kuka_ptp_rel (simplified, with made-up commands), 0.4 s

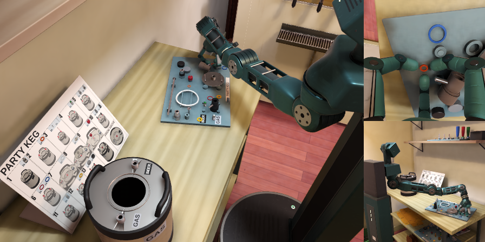R joints 51 72 28 -37 -84 -113, 418 -530 809, -1 0 -100, 49 87 0, 23, tips 0 -20 136, 17 10 136, -17 10 136. Torso joints 471. Base. Camera 321 665 1705, 14 -67 -73, -98 -20 0

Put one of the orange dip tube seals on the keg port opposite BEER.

PTP_REL {A1 0.00, A2 0.06, A3 -0.14, A4 0.00, A5 0.07, A6 0.04}
GRIP(11.7)
SET_thumb({thumb_x 0.0, thumb_y 6.8, thumb_z -1.0})
SET_index({index_x -5.7, index_y -3.4, index_z -0.5})
SET_middle({middle_x 5.8, middle_y -3.4, middle_z -0.6})
